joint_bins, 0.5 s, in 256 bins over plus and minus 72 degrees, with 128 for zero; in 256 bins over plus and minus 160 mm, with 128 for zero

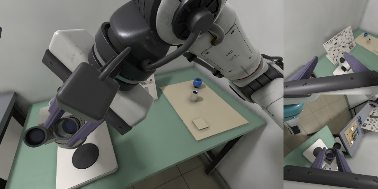R joints 83 15 -54 124 -95 87 -43, 317 97 1036, 14 63 -76, 49 63 61, 39. L joints 95 66 -46 110 -89 88 21, 504 272 1164, 69 -32 -65, -42 -91 0, 103. Torso joints 269. Base. Camera 153 -15 1246, 74 -13 -66, -18 -98 0

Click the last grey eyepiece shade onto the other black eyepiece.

123 130 124 126 122 124 121 57 128 128 128 128 128 128 128 205 128 128 128 128
